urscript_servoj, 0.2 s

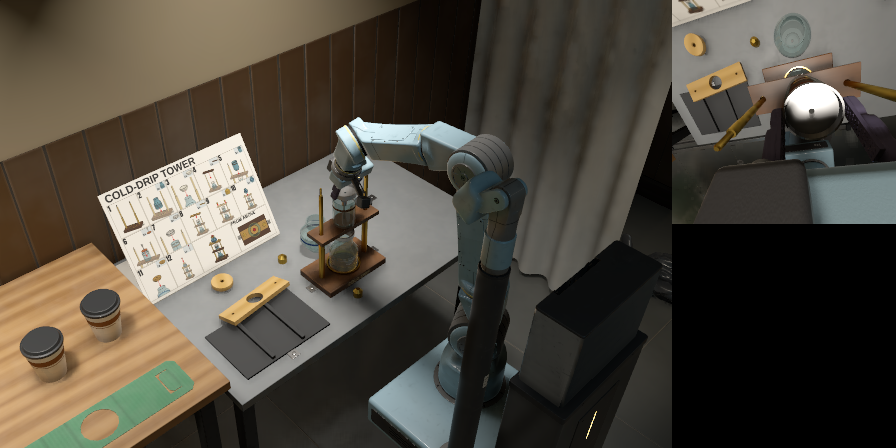R joints -25 2 -22 110 -15 55 -11, 497 21 265, 35 -1 -94, -1 -100 0, 57. Torso joints 316. Base. Camera -513 946 1285, 57 -52 -63, -67 -74 0
servoj([-0.4312, 0.0432, -0.3861, 1.9162, -0.2652, 0.9651, -0.1949])
rq_move(52)
set_torso([0.316])
set_base([0.000, 0.000, 0.0000])

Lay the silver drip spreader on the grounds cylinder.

servoj([-0.4292, 0.0514, -0.3852, 1.9272, -0.2522, 0.9379, -0.1878])
rq_move(84)
